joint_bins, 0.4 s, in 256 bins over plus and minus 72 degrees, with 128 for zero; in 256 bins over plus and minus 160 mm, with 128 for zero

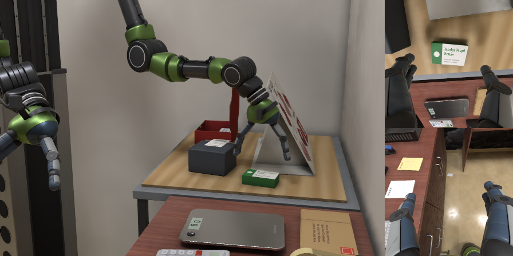R joints 22 -7 106 13 -40 104, 540 -458 197, 38 -66 -64, -87 -50 0, 126, tips 0 -75 146, 12 74 147, -12 74 147. L joints 0 17 75 -12 -53 -162, 639 236 100, 0 0 -100, 97 25 0, 126, tips 0 72 145, 12 -72 147, -12 -71 147. Torso joints 818. Base. Camera 1241 -867 468, -59 77 -23, 79 61 0

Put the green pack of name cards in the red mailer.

128 128 128 128 128 128 255 128 128 128 128 128 128 128 128 128 128 129 119 127 136 130 225 128 121 128 128 134 128 128 135 128 128 128 128 128
